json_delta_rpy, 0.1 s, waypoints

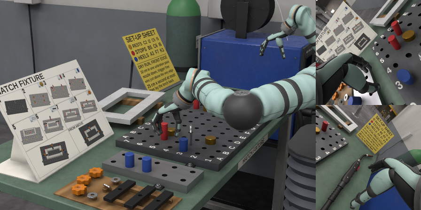R 407 -437 189, 0 0 -100, 100 -8 0, 81, tips 13 -10 103, 18 89 104, 3 90 105. L 496 313 77, 0 -1 -100, -100 -10 0, 40, tips 13 -13 104, 18 -65 106, 3 -65 105. Base. Camera -166 1516 623, 48 -82 -32, -86 -50 0

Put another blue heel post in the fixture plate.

{"right": {"position": {"x": 0.2, "y": 0.4, "z": 0.1}, "rotation": {"roll": 0.0, "pitch": 0.1, "yaw": 0.1}, "thumb": {"thumb_x": -0.1, "thumb_y": 0.1, "thumb_z": 0.0}}, "left": {"position": {"x": 30.1, "y": 64.0, "z": -0.2}, "rotation": {"roll": 0.1, "pitch": -0.1, "yaw": 3.9}, "grip": 0.51, "thumb": {"thumb_x": 0.1, "thumb_y": 0.0, "thumb_z": 0.0}, "index": {"index_x": 0.0, "index_y": -0.2, "index_z": 0.0}, "middle": {"middle_x": 0.0, "middle_y": -0.1, "middle_z": 0.0}}, "base": {"forward": 0.0, "left": 0.2, "turn_left": 0.0}}
